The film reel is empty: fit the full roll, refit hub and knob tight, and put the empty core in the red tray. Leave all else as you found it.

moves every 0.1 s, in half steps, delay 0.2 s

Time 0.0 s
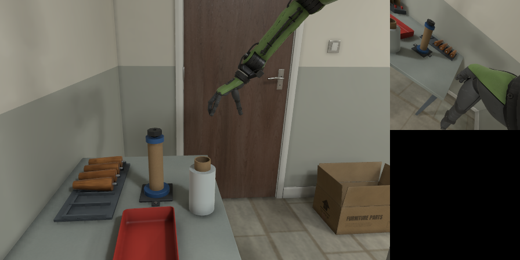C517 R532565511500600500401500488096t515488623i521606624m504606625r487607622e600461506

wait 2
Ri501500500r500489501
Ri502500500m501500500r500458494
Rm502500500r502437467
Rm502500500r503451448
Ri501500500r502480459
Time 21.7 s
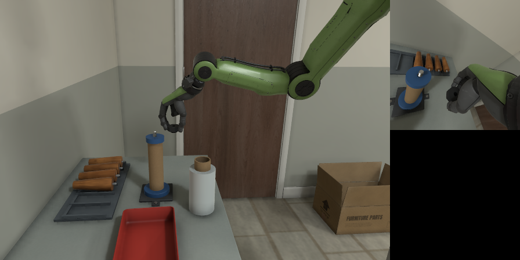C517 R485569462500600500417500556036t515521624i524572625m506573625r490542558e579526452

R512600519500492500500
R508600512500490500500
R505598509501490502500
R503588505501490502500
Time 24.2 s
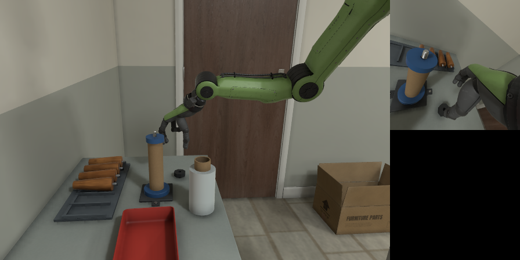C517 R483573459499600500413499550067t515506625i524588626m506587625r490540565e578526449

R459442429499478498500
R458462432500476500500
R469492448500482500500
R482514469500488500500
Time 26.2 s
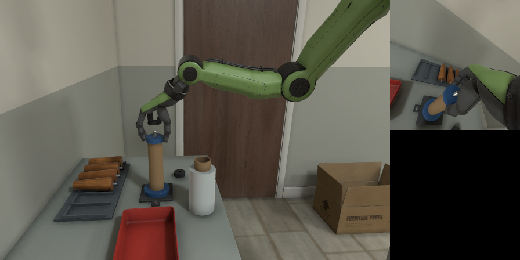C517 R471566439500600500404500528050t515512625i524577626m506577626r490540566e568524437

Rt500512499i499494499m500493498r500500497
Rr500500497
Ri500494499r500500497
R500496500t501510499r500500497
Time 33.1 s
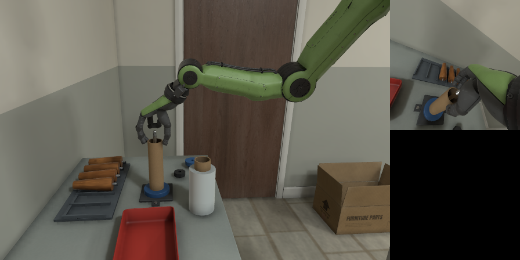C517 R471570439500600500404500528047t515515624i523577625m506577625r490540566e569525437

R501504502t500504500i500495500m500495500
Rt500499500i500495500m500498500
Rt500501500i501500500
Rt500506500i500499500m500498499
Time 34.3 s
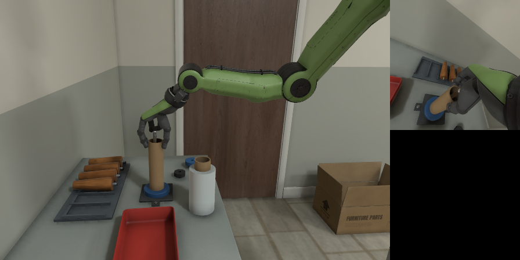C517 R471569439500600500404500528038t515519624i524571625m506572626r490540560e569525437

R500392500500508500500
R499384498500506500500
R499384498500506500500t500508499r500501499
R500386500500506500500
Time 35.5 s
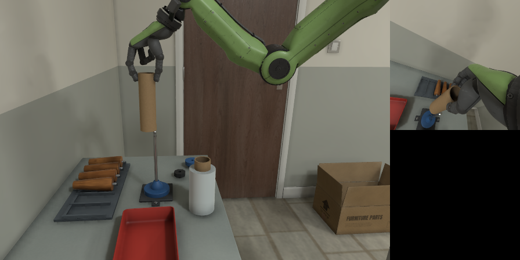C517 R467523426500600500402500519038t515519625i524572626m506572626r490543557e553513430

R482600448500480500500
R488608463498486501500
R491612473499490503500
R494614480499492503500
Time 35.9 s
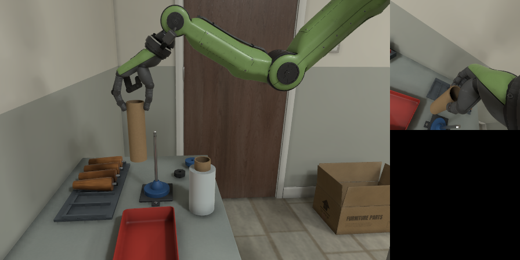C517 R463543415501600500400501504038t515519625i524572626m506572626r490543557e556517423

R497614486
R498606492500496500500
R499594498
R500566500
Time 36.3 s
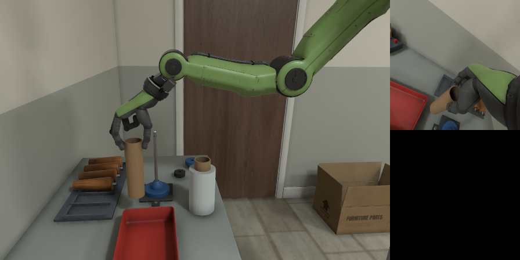C517 R462567411500600500400500499038t515519625i524572626m506572626r490543557e559519421

R500542500
R500518500
hold
R503504501500500500500
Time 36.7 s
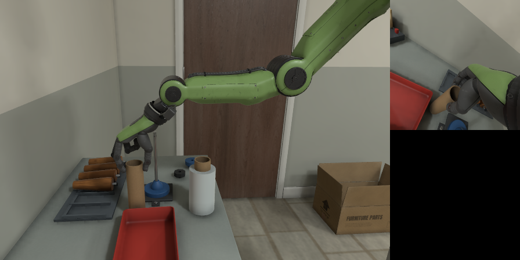C517 R461577411500600500400500499038t515519625i524572626m506572626r490543557e558518421

hold
hold
Rt501506499m500497499
R502500499t500502500i500499500m500499500
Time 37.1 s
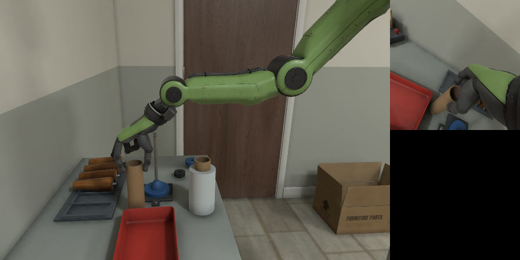C517 R461577411499600500400499498038t515519625i524572626m506572626r490543557e558519421

R502498499t500499500i500501500m500501500
R500492500t500498500i500502500m500502500
R501470502t500497500i500504500m500503500
R505448502500502500500t500496500i500504500m500504500
R524436503t500490500i500512500m500512500r500499504
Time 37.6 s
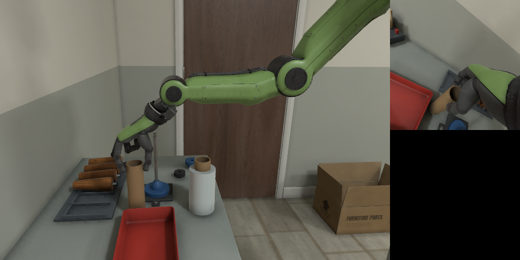C517 R462576411500600500400500499042t515517625i524574626m506574626r490543557e558519421

R547438508500502500500t500492500r500499505
R575456511500504500500t500495500r500499505
R599476514t500499500r500499505
R612496517499504498500r500499504
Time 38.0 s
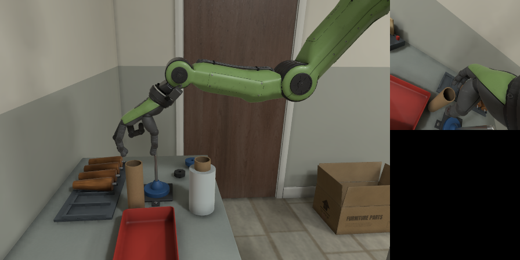C517 R468563412499600500400499500062t515508625i524585626m506585626r490542561e567525423

R613508519499504498500
R609522516499504498500
R601530513
R577534510
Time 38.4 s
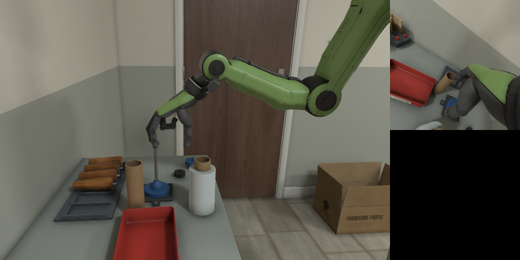C517 R491562416499600500400499503064t515507625i524586626m506586626r490540565e588535428

R548532507
R522522504
hold
hold
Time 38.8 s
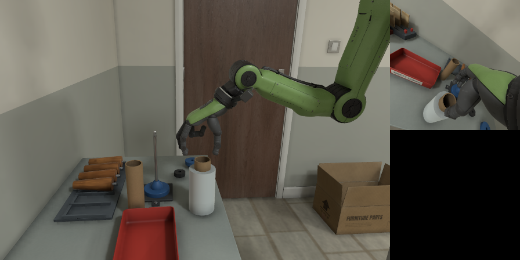C517 R506569418500600500400500504064t515507625i524586626m506586626r490540566e601538431

R500500500500500500500
R500502500t500503500i500497500m500496500
R500512500t500504500i500496500m500495500
R499526503t500504500m500495500
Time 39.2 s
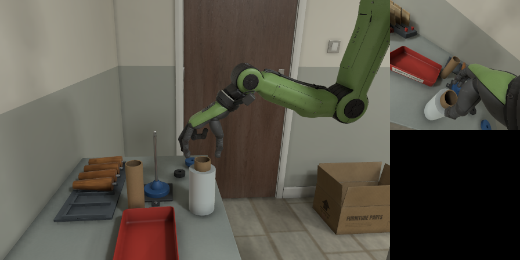C517 R506569418500600500400500504064t515508625i524586626m506586626r490540566e601538431

R499534503t500504500i500496500m500495500
R500532500t500504500i500496500m500494500
R502522499500498500500t500504500i500495500m500494500
R502512499t500504500i500495500m500494500
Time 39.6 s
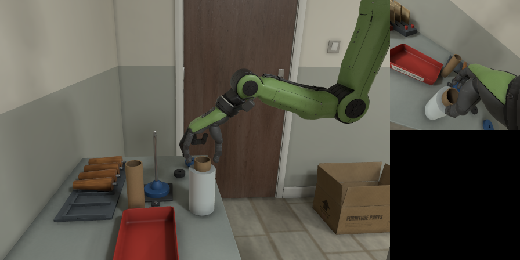C517 R506575419500600500400500504053t515513625i524581626m506579626r490540566e602538431

R500504500t500504500i500494500m500494500
Rt500504500i500494500m500494500
Rt500505500i500494500m500500499
Rt500500499i500494499
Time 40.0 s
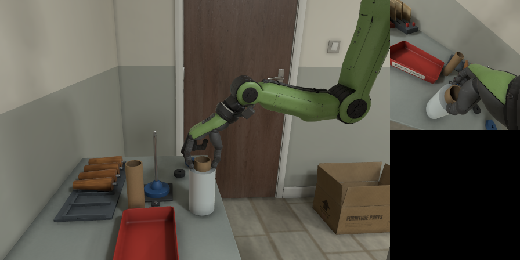C517 R506577418500600500400500503041t515517625i524574626m506572626r490540566e603538430

Rt500507499i500496499m500495499
Rt501519496i499490497m500488497r500500498
Rt502526494i498489497m500487496r500500497
Rr500500497
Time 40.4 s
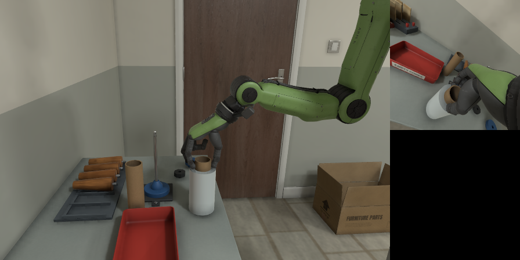C517 R506577418500600500400500503038t515517624i524571625m506571625r490540565e602538430

Rt503525494i498488497m500488496r500500497
Rt503526494r500500497
R500494500i499487497m500487496r500500497
R500472500500502500500t502527493r500501497
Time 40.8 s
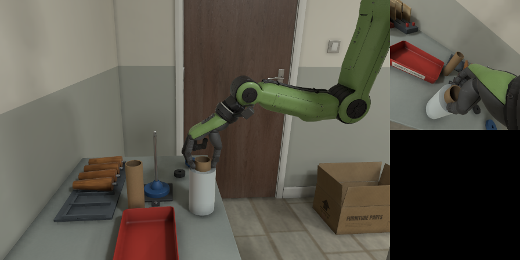C517 R506577418500600500400500503037t515519624i524570625m506570625r490541561e603538430

R497442499t502529492i498486496m499486495r500501497
R496414500500504500500t503532491i498484496m499484494
R495398503500506500500t503533490r500501498
R488390506500508500500
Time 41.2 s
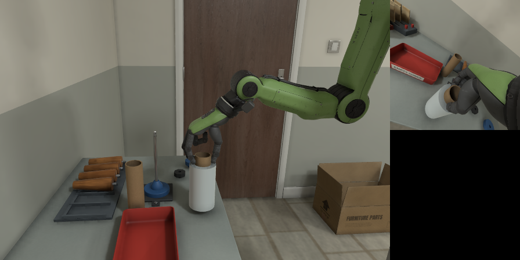C517 R506569419500600500400500505036t515519624i524570625m506570625r490541557e600537431

R482388509500510500500i497484495r500501499
R473390514500512500500
R467394519499514498500
R456400525499516498500
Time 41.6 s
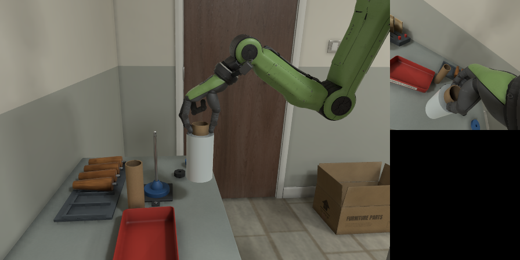C517 R503546420499600500401499511036t515519624i524570625m506570625r490543556e587534432

R447408532500516500500
R433422541500518500500
R423436546500518500500
R416460550500516500500
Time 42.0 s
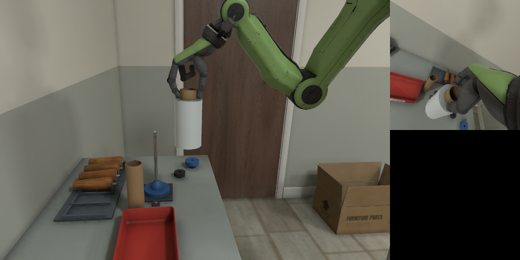C517 R493526426500600500403500523036t515519624i523570625m506570625r490543556e568525435

R416480552501514502500
R436502542501510502500
R460516527501506502500
R481516512
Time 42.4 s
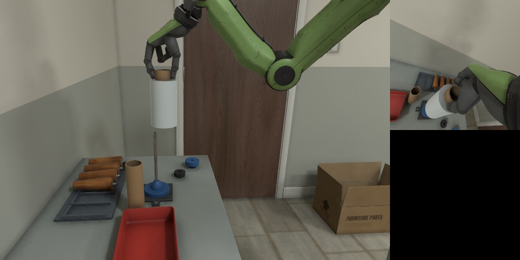C517 R475519436500600500406500534036t515519624i523570625m506570625r490543556e556514438

hold
R502498499
hold
Rt502533489m500483493
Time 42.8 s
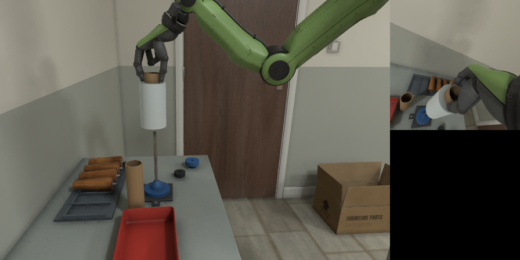C517 R471522439500600500407500536036t515519624i523570625m506570625r490543556e555514439

hold
R503498501
R504502503500502500500
R502514504
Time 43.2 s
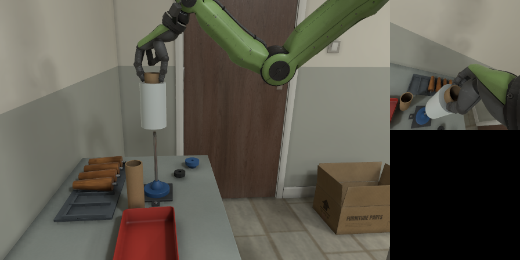C517 R471522439500600500407500536036t515519624i524570625m506570625r490543556e556514439

R501534502500500500500
R502560499500498500500
R501582497500496500500
R501594497500496500500
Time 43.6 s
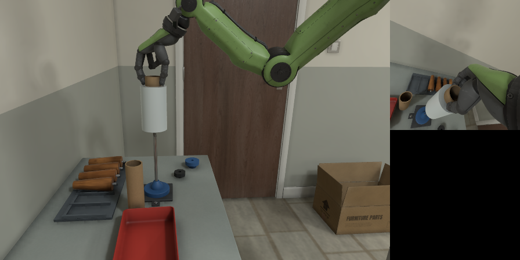C517 R471528440500600500407500536036t515519624i524570625m506570625r490543556e559517439

R502598499500496500500
R502598499500494500500
R500596500501494502500
R502582499501494502500
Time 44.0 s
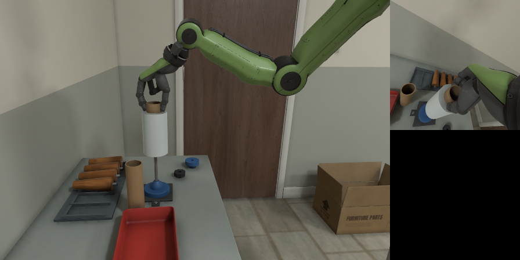C517 R471548440501600500406501533036t515519624i524570625m506570625r490543556e566522439

R502560499
R502540499500498500500
R501530497500498500500
R501526497
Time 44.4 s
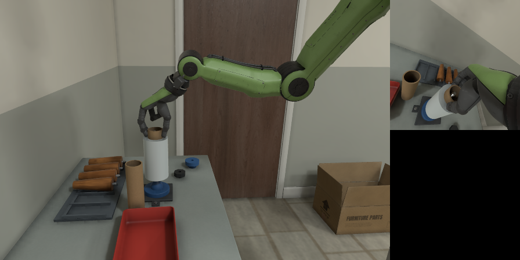C517 R471565440500600500404500530036t515519624i524570625m506570625r490543556e568524438

R500526500500498500500
R500518500
R502508499
R502500499
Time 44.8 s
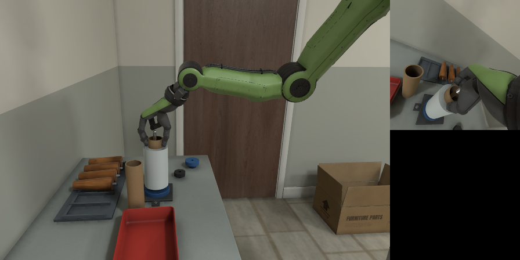C517 R471571440501600500404500528036t515519624i524570625m506570625r490543556e569525437

hold
Rt501533490
Rt500517497i499492499m500491497
Rt501500500i500500501m500499500
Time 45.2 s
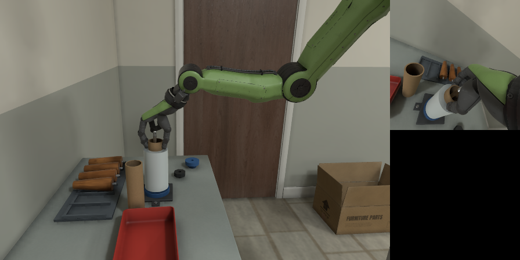C517 R471572439500600500404500528036t515519624i524570625m506570625r490543556e569525437

R502498499t500499500i500502500m500501500
R502494499t500498500i500503500m500503500
R500482500500502500500t500497499i500503499m500504499
R500462500t500494500i500507500m500508500r500499502
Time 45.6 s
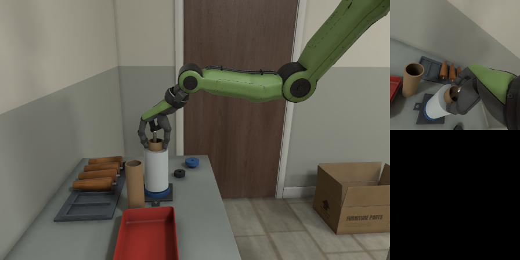C517 R472571439500600500404500528041t516517624i524573626m506572626r490543556e569525437

R505458509500506500500t500488500i500514500m500515500r500499505
R515472524500510500500t500491500i500512500m500512500r500499505
R525498545500516500500r500499506
R536524567500522500500t500499500r500499505
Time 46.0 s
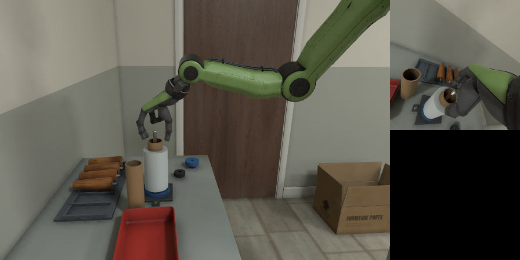C517 R473564442500600500405500532065t515506624i524586626m506586625r490542560e569525439

R545542578500526500500r500499504
R547552584500526500500
R546556582500526500500
R546560580500524500500
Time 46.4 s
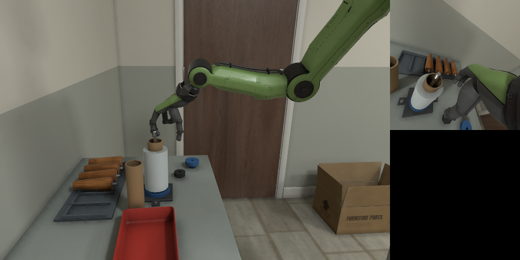C517 R482572457500600500413500549068t515505624i524588625m506588625r490540565e577526449

R545564578500522500500
R545566578500520500500
R544566576500518500500
R542568573502514499500
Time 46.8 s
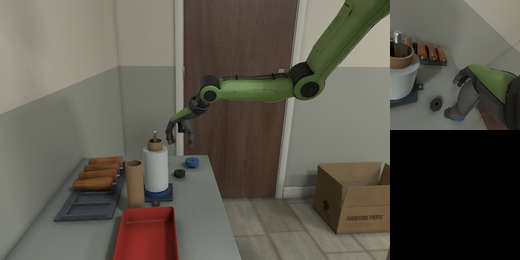C517 R491585474500600500422500563068t515505624i524588625m506588625r490540566e584526456

R533562560502510499500
R524550542
R513532525
R505514511
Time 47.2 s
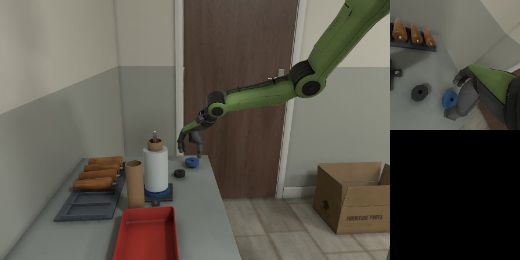C517 R498599486500600500427500568068t515505624i524588625m506588625r490540566e585525459

hold
hold
hold
hold
R500510500500498500500t500506500i500495500m500495500
